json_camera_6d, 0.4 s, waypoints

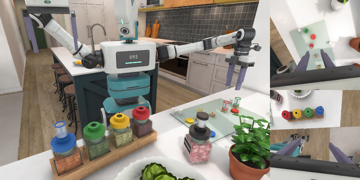R -295 -158 610, 0 92 39, -94 14 -31, 128. L 523 -23 863, 0 92 38, 30 37 -88, 50. Base. Camera 500, 0 -92 -39
{"right": {"position": [-0.295, -0.158, 0.610], "rotation": [0.343, 0.366, -0.865, -0.939, 0.137, -0.315], "gripper": 0.128}, "left": {"position": [0.523, -0.023, 0.863], "rotation": [0.953, -0.117, 0.278, 0.302, 0.366, -0.880], "gripper": 0.050}, "base": [0.000, 0.000, 0.000]}

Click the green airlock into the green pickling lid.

{"right": {"position": [-0.295, -0.158, 0.611], "rotation": [0.344, 0.366, -0.865, -0.939, 0.136, -0.315], "gripper": 0.128}, "left": {"position": [0.623, 0.007, 0.961], "rotation": [0.691, -0.284, 0.665, 0.723, 0.267, -0.638], "gripper": 0.050}, "base": [0.000, 0.000, 0.000]}
